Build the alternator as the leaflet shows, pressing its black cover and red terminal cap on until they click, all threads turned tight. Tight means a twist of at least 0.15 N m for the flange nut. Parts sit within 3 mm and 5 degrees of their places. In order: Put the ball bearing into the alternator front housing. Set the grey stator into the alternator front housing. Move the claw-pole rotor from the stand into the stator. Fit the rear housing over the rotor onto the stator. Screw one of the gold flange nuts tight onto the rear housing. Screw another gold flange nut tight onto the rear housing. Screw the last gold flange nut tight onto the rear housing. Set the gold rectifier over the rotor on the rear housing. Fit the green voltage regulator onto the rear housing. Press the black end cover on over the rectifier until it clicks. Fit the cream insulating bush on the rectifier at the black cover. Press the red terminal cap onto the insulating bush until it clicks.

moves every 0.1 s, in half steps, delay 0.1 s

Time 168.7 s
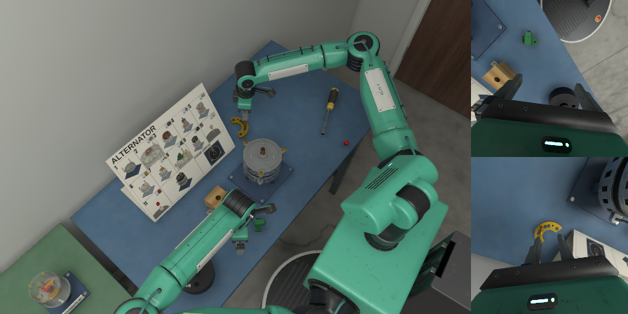C561 R506801468499600499488499401034e598728472 L498793348500600500503500400110e446723273

R497536524
R498526512502498500500
R499514504
R500506500
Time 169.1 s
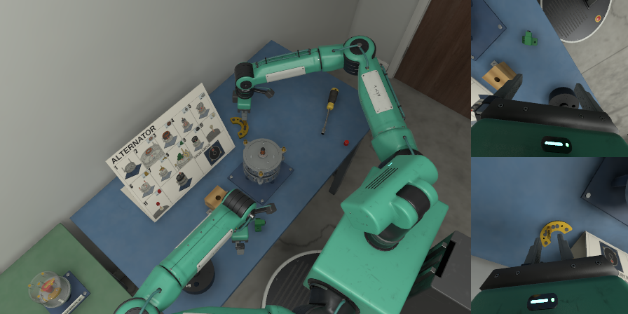C561 R505809473499600500491500400034e597733472 L498793348500600500503500400110e446723273

R500500498500500500500
hold
hold
R500510498 L507506507500500500460
R502524498e488504498 L516516516500498500460
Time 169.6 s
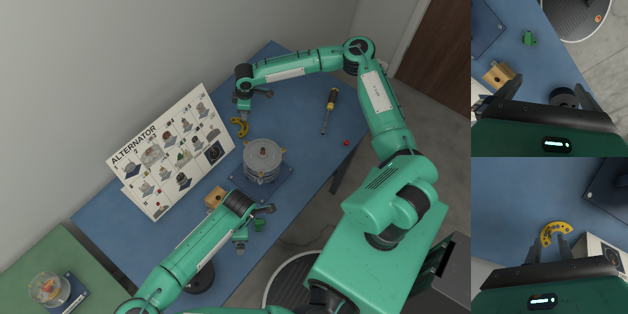C561 R505809473499600500491500400034e596734472 L498793348500600500503500400110e446723273

R502536498e490508499 L526528530500498500460
R502538498 L535536541500500500460
R502540498 L542544550500500500467
R503536496 L545550552
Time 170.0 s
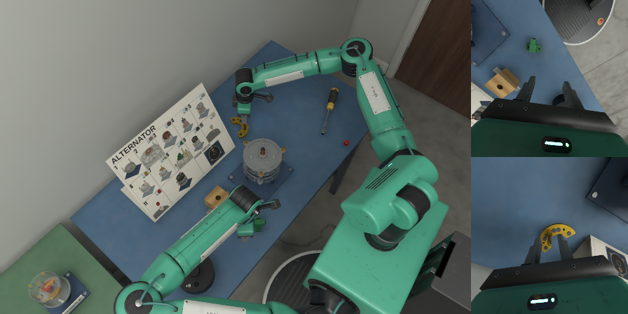C561 R505816473499600500491500400034e595736472 L503799354500600500504500400047e446725284

R501528496500498500500 L542550546
R501520496500498500466 L535546537e515524569
R500508498500500500500 L525542527502498500500
L516536518
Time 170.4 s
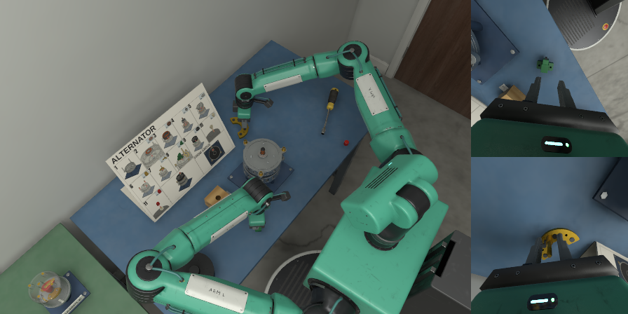C561 R505823473499600500492500400019e594739472 L512810364500600500504500400036e448731302

L509526507
L504520501
L502510498
L500502498500500500500
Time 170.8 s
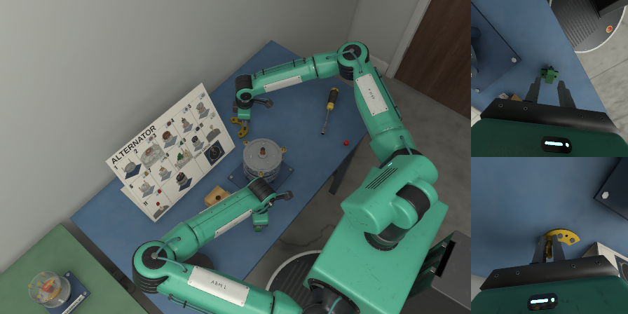C561 R505824473499600500491500400013e594739472 L514816367499600500505500400036e449735307

L500498498
hold
R501494496
R500482498
R500462498
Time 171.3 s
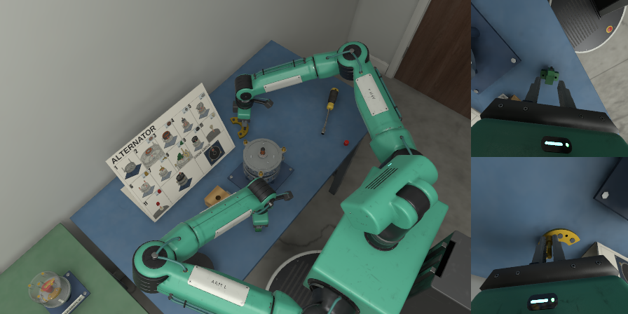C561 R505823473499600500491500400013e594739472 L514817367499600500505500400036e449735307

R501440496
R501426494500496500500e506466497
R502420486500484500500
R503420476500468500500
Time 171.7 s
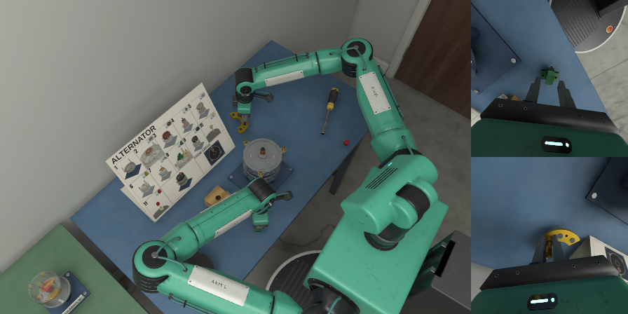C561 R505813473499600500492500400013e596734472 L514817367499600500505500400036e449735307

R505424464500448498500
R506428456500432498500e503474496
R507434448500424500500e503476496
R510438443500422500500e503478496
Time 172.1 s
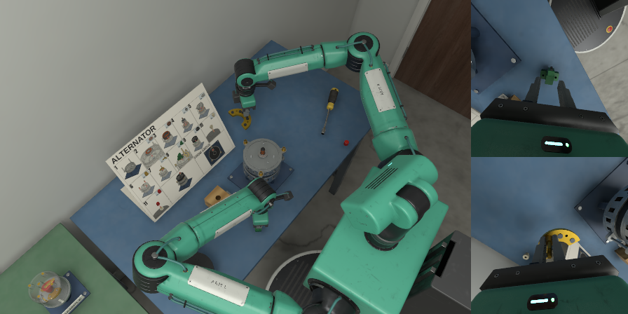C561 R506797466500600500528500404013e598728472 L514817367499600500505500400036e449735307

R510444439500422500500e501482496
R508446437500422500500e497484496
R509452433500422500500e493486495
R509456429500420500500e491486495
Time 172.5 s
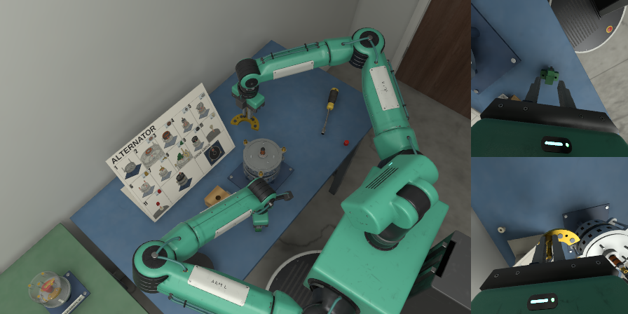C561 R508785454499600500576501435013e599724471 L514817367499600500505500400036e449735307

R510462425500420500500e487486494
R510468423500422500500e483488494
R513480421500424498500e477492493
R511492421500426500500e474500495
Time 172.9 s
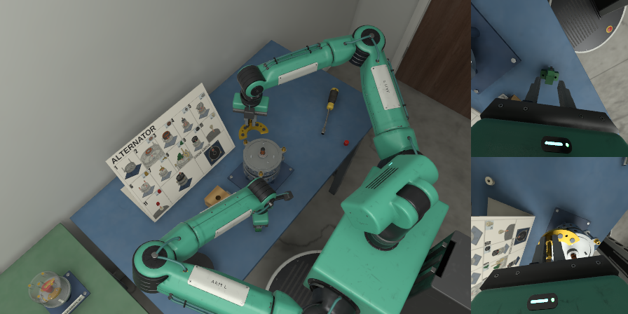C561 R510777439499600501599501489013e598720470 L514817367499600500505500400036e449735307

R509508433498440500500e476506497
R509522451498456500500
R506526473500476500500
R504522488500490500500
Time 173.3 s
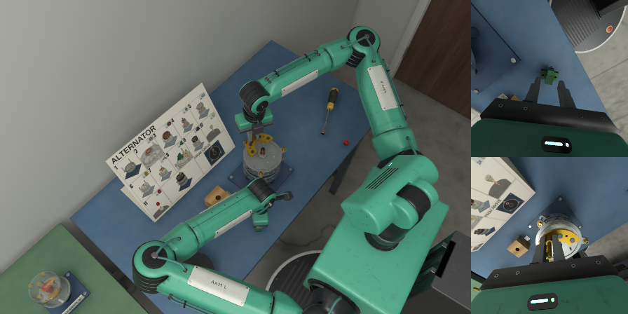C561 R512779425500600500594500533013e593721469 L514817367499600500505500400036e449735307

hold
R500502498
hold
hold
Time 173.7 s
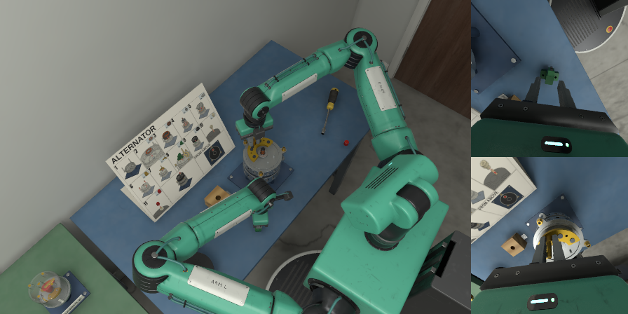C561 R512782424500600500593500538013e593723469 L514817367499600500505500400036e449735307

R500500498500502500500
R500504498
R500506498
R503506496
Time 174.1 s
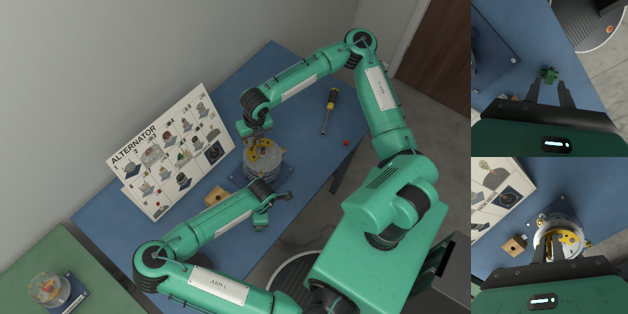C561 R512783424500600500593500537013e592723469 L514817367499600500505500400036e449735307

R503510496
R500514498
R500514498
R501510496
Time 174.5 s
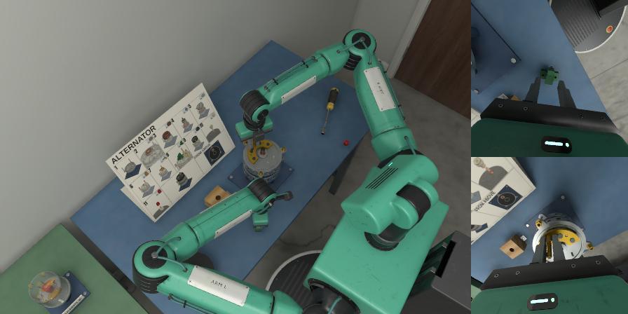C561 R512786424500600500593500537013e592724470 L514817367499600500505500400036e449735307

R501504496
hold
hold
R500502498500500500521
hold
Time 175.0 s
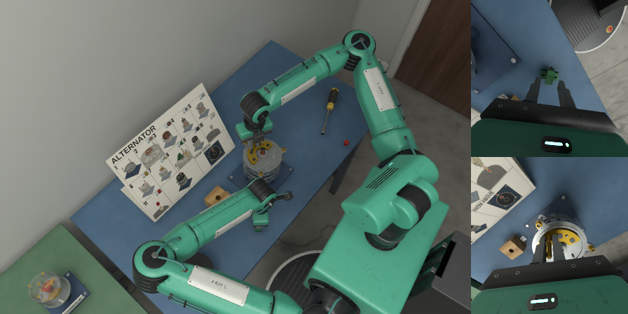C561 R512787424500600500593500537013e592725470 L514817367499600500505500400036e449735307

hold
hold
R503486496 L502506498
R503468496 L502522498
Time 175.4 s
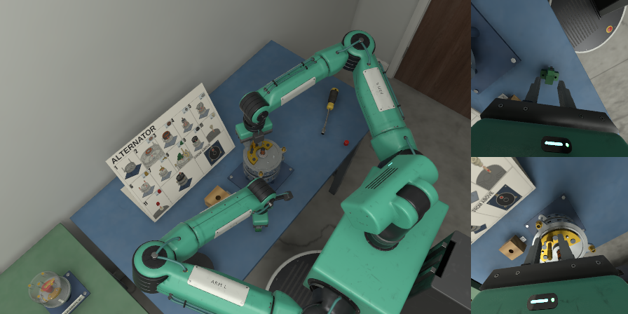C561 R512788424500600500593500537034e592725470 L514817367499600500505500400036e449735307

R500452500500502500500e503476494 L502532498
R499442506500506500500e505470493 L501530496
R493438523502514500500 L500520498500500500464
R482442548500528500500 L502508498
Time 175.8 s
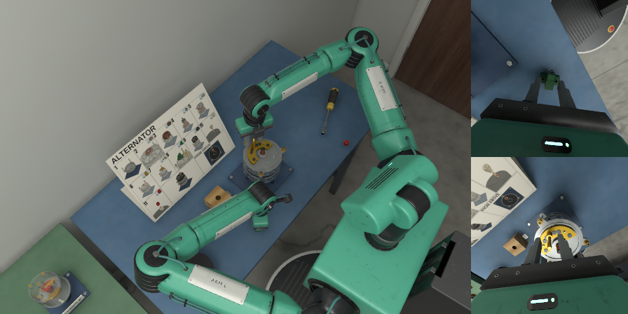C561 R512779425500600500594500535034e593721469 L514823367499600500505500400036e449739308

R468456570500544500508 L502502498
R458472585500556500500
R449484592500562500500e479494493
R445494594500564500500e469494490
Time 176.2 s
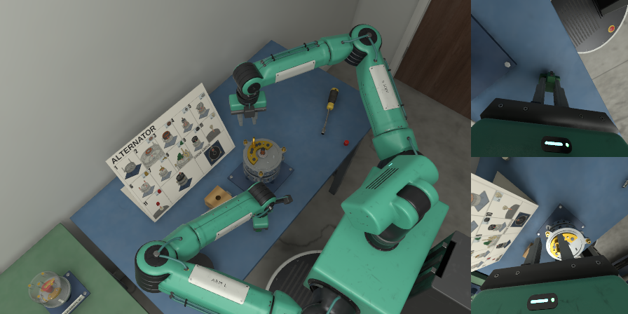C561 R506769438499600500600501506034e594718468 L514824367499600500505500400017e449740308

R443502593502566500500e459500489
R443510591502566500500e451510489
R442516589502564500500e443512486
R440524587502564500500e436516481
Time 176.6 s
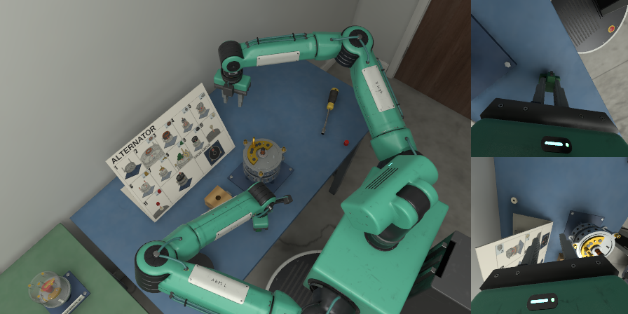C561 R494769459500600499591500459042e586718466 L514824367499600500505500400017e449740308

R438530585502564500500e428522476
R439538583502564500500e419532473
R444546575502560500500e421536469
R449554564502552500500
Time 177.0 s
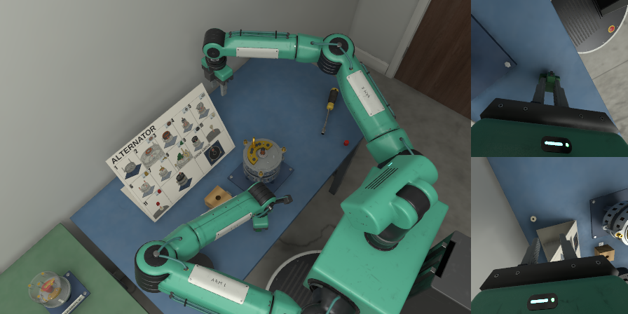C561 R481776478500600499562499422042e572722462 L514824367499600500505500400017e449740308

R462558545502538500500
R478562525502520500500
R493562509504508503500 L500500498
R498560500
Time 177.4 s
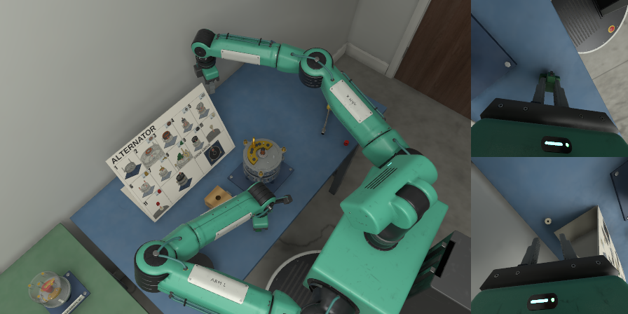C561 R473788489500600499537499407042e560731457 L514824367500600500505500400017e449740308

R500558498
R503558496500500500500e486528496
R503556496
R501556496
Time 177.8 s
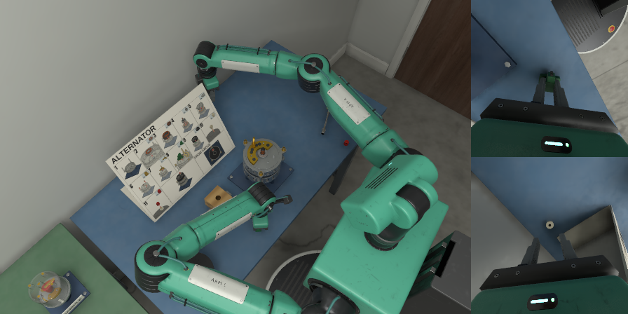C561 R472801489499600500536500407042e560737458 L514824367499600500505500400017e449740308

R503556496
R503554496
R502544498
R500532498
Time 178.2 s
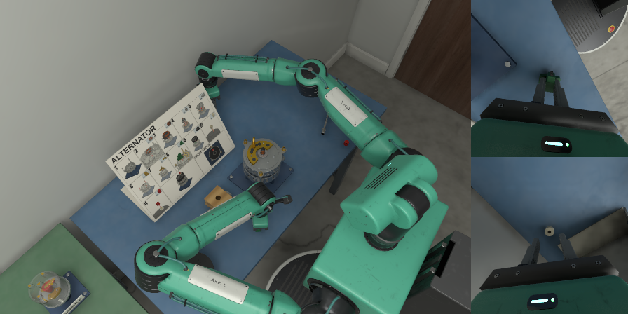C561 R472813489499600500536500407042e559744458 L514824367499600500505500400017e449740308

R501518496
hold
hold
R502496498
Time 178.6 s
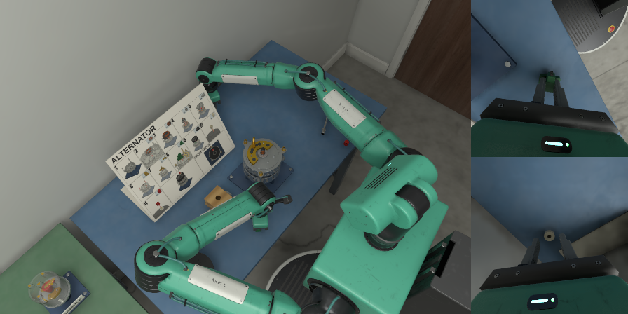C561 R472819489499600500536500407042e559747457 L514824367499600500505500400017e449740308

hold
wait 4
L500484498
L500466498
L500448498
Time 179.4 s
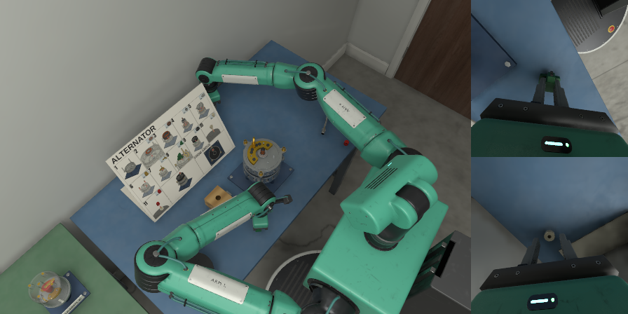C561 R472819489499600500536500407042e559747458 L514823367499600500505500400017e449739308

R504496497 L502436498
L504430503500492500500
R502498498 L503434508500480500500e506456497
L504438517500462500500
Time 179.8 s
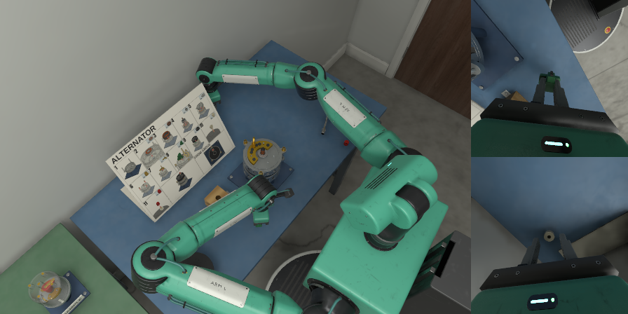C561 R472818489499600500536500407042e559746458 L514810368500600500507500400017e449732306

L507440523500446500500
L508444527500432500500
L508444531500424500500
L509446536500422500500
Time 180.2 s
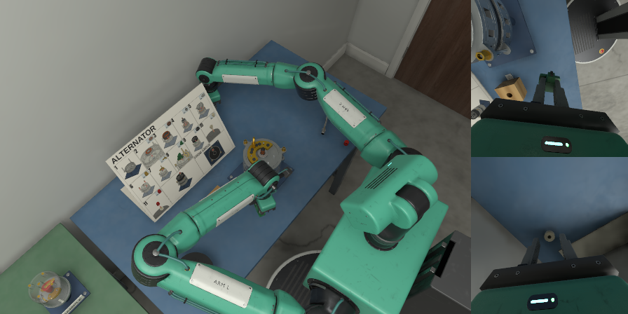C561 R472819489499600500536500407042e559746458 L515798373500600500544500410017e452723308

L511450538502422500500e525456524
L513454542502420502500e525458525
L512454544500420500500e528464530
L514458546500422500500e530464530
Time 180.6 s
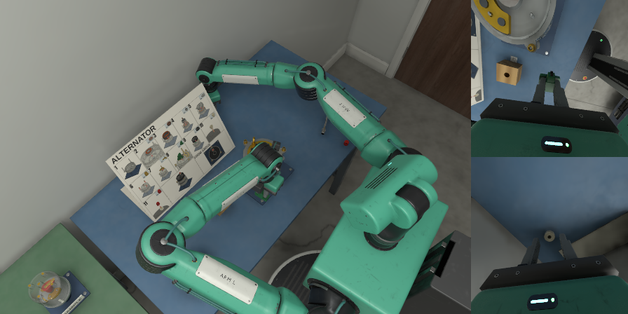C561 R472819489499600500536500407042e559746458 L517787381499600500586501449017e457714313

L514462548502422500500
L513464550502420500500
L513468552502420500500
L515474554500422500500
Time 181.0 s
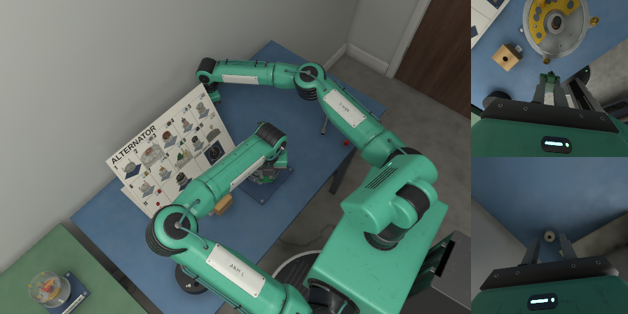C561 R472819489499600500536500407042e559746458 L520778392500600500600500506017e464706320

L517480557500424500500
L514490558502430502500
L515500554502440502500
L513516542502458500500
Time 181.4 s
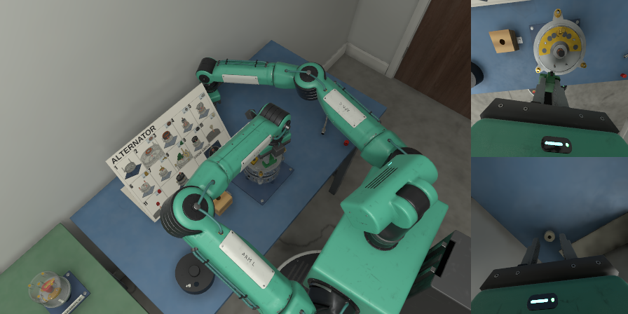C561 R472819489499600500536500407042e559746458 L523775405499600500582501558017e473701329

L508528527500474500500
L503528510
L500522500
L501512496
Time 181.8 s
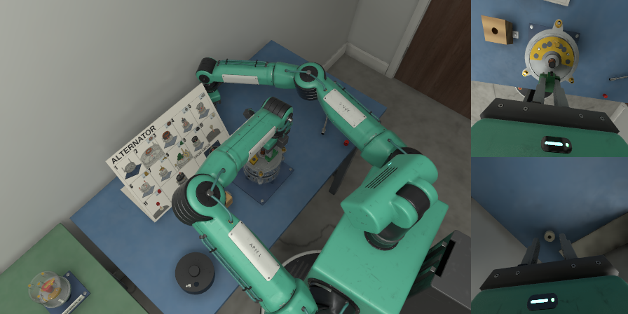C561 R472819489499600500536500407042e559746458 L525779412499600500567501574017e478702335

hold
hold
L500500498502500498500
L500504498
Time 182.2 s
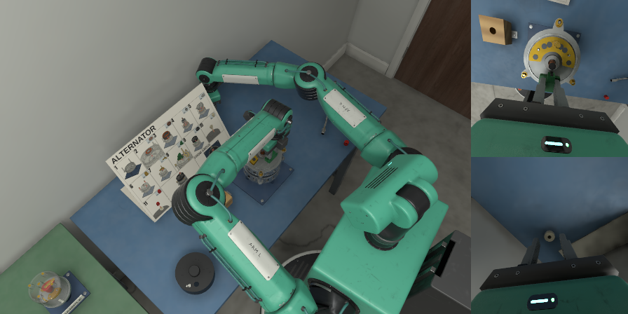C561 R472819489499600500536500407042e559746458 L525781412499600500567501574017e478703335

L501506496502498498500
L501506496
L501506496
L500508498
